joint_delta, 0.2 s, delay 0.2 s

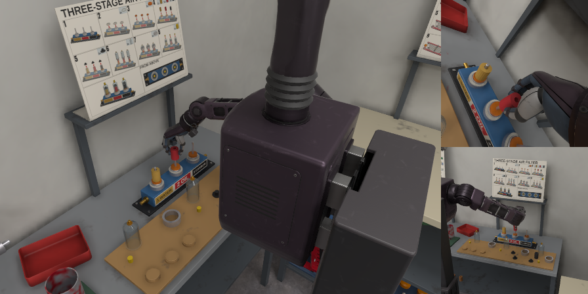R joints 35 53 -44 74 70 -43 -14, 543 -333 147, 0 0 -100, 94 34 0, 21, tips 12 21 104, 20 54 105, 5 54 105, -9 36 47, -19 36 43. Torso joints 851. Base. Camera -91 410 852, 42 -70 -58, -85 -53 2

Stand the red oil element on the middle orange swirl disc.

R498473475441522544457485t501507499i499495499m500498500r500500500l500500500 B500500500
